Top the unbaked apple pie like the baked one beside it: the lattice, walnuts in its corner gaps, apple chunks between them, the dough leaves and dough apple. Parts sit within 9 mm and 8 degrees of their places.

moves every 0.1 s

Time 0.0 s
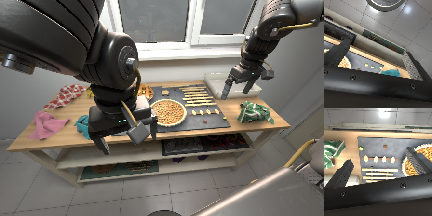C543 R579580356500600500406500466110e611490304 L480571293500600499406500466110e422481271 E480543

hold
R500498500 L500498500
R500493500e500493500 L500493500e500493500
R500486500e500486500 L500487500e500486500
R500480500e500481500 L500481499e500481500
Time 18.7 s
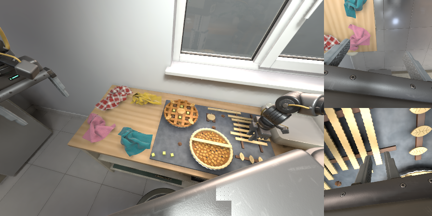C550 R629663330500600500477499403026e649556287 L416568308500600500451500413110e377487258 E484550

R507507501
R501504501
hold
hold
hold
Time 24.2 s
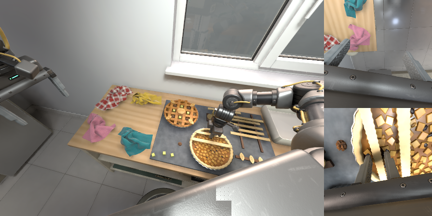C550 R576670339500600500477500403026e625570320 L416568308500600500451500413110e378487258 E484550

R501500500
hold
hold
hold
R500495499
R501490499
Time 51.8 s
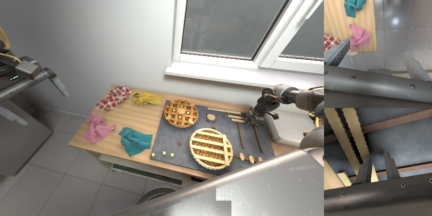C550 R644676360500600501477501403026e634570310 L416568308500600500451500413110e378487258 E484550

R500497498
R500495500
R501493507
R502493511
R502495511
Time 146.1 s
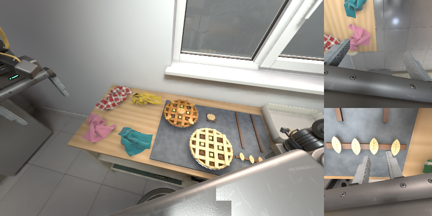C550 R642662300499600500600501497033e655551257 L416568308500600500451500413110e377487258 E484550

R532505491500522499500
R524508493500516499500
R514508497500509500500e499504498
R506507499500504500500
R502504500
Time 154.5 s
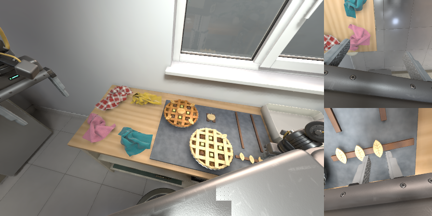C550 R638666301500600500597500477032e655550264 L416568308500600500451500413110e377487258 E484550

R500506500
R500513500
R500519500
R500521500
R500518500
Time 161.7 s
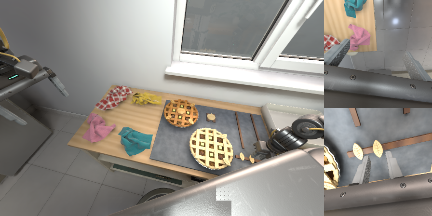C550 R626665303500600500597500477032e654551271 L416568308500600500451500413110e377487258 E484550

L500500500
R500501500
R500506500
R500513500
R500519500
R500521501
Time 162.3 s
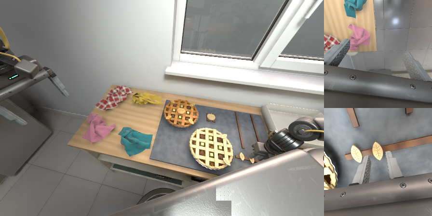C550 R626670303500600500597500477032e653552275 L416568308500600500451500413110e377487258 E484550

R500518500
R500512500501500500497
R499507499
R500503500
R500501500
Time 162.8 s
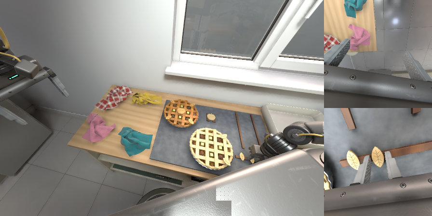C550 R626676303500600501597500477029e652555279 L416568308500600500451500413110e377487258 E484550

hold
R500500500500500500497
hold
R500500500500500500497
hold
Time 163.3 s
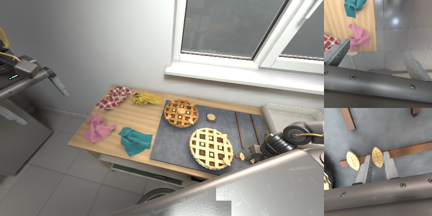C550 R626676303500600501597500477024e652555279 L416568308500600500451500413110e377487258 E484550

R500500500500500500497
hold
hold
R500498500500500500497
R500494500
R500485499
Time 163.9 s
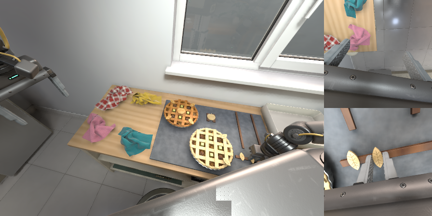C550 R626675303500600500597500477020e652555278 L416568308500600500451500413110e377487258 E484550

R500478499500500500497
R499478500
R499483500
R500491500
hold
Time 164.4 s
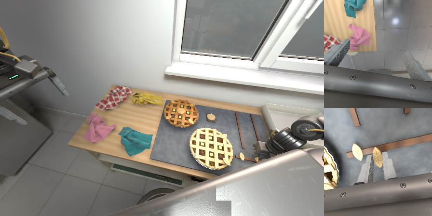C550 R626666303500600501597500477019e654551272 L416568308500600500451500413110e377487258 E484550

hold
hold
R498495500
R493490500500502500500
R481488500500506500500
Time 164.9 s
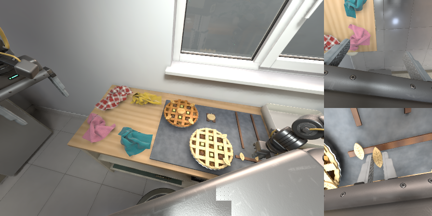C550 R625665303500600501597500476019e654550271 L416568308500600500451500413110e377487258 E484550

R467489501500510500500
R452492502499513500500
R442496502499516500500
R437499502500518500500
R435500503500519500500e471525564
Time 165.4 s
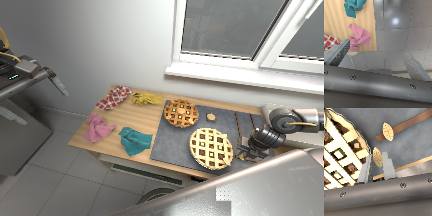C550 R600661304500600500588500453019e649558288 L416568308500600500451500413110e377487258 E484550

R436500502500519500500e459524571
R435499503500520500500
R436500501499520500500
R435500502500520500500
R440502501500518500500e422512558
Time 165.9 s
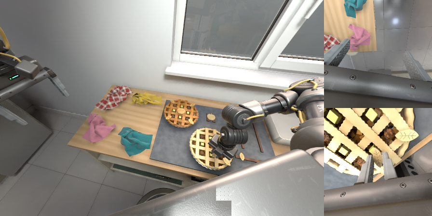C550 R566661305500600500567500426019e619571324 L416568308500600500451500413110e377487258 E484550

R448505501500515500500e428504545
R464508501500511500500e449503527
R478510500500507500500
R491510500500504501500
R498509500
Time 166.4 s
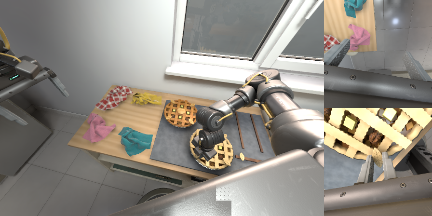C550 R549666306500600500553500415019e596574338 L416568308500600500451500413110e378487258 E484550

R501507500
R499504500500500500510
hold
R499500500
hold
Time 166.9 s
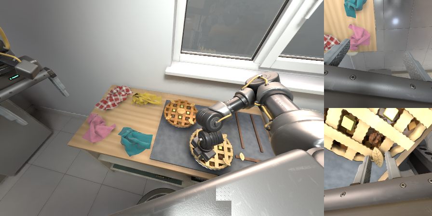C550 R549668306500600501552500415029e596576337 L416568308500600500451500413110e378487258 E484550

hold
hold
hold
R500500500
hold
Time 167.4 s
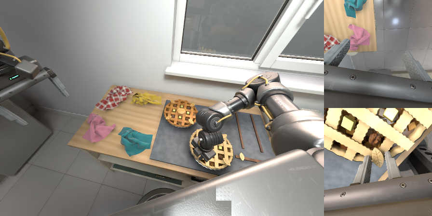C550 R549668306500600501553500415029e596576337 L416568308500600500451500413110e377487258 E484550

R500499500500500500503
R501495500
R503491500500499500500
R512487500499496500500
R525486500499491500500
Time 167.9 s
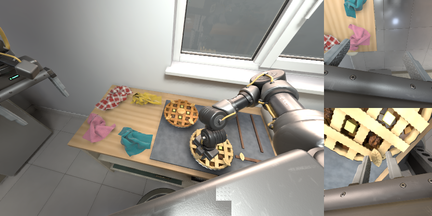C550 R552663306500600500556500417032e599573337 L416568308500600500451500413110e378487258 E484550

R542490500500485500500
R556495500500481500500
R563498500500479500500
R565500501500478500500
R565500501501477500500
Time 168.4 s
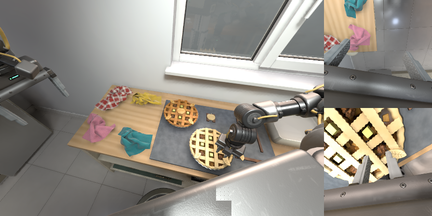C550 R582662306500600500581500442032e633565312 L416568308500600500451500413110e377487258 E484550

R562500501501478500500 L498500499
R560500502500478500500
R557502501500480500500
R546505501500484500500 L501500501
R533508500501488500500
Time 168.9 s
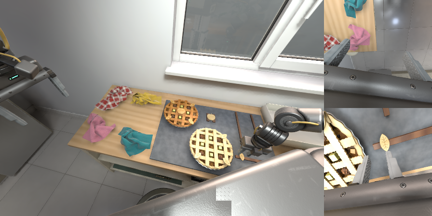C550 R610663307500600500596500472032e651555283 L416568308500600500451500413110e377487259 E484550

R519509500500492500500
R508508500
R502504501500499499500
hold
hold
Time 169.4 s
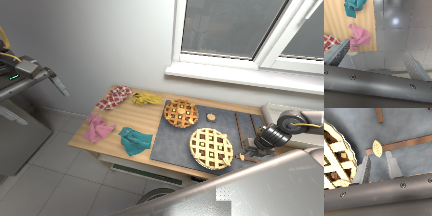C550 R614666307500600500597500477032e652555280 L416568308500600500451500413110e377487258 E484550

hold
R500507500
R499514501
R499519501
R500521501 L499500500
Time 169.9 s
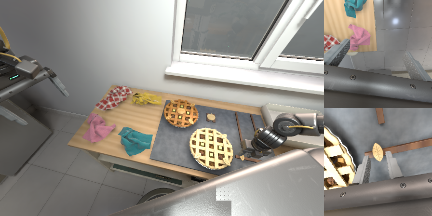C550 R614672307500600500597500477032e650557284 L416568308500600500451500413110e377487258 E484550

R500518500
R500512499501499500497
R500506499
R500504499500500500500
R500502500 L500500500
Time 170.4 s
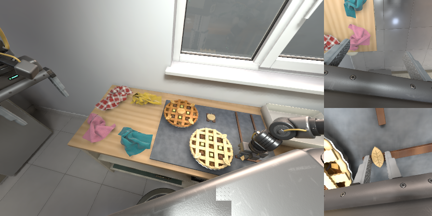C550 R614677307500600500597500477029e649559287 L416568308500600500451500413110e377487258 E484550

hold
hold
R500500500500500500497
hold
R500500500500500500497
hold
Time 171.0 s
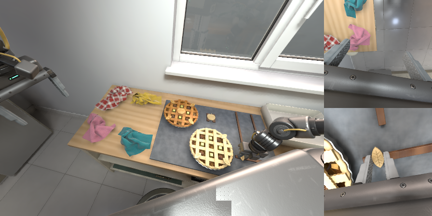C550 R614677307500600500597500477024e649559287 L416568308500600500451500413110e377487258 E484550

R500500500500500500497
hold
hold
R500498500500500500497
R500494500
R500485500
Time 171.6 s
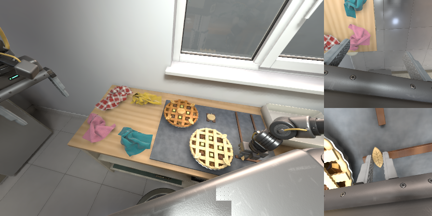C550 R614676307500600500597500478021e649559286 L416568308500600500451500413110e377487258 E484550

R500478500500500500497
R500478500
R500484500
R500492499
R499497500
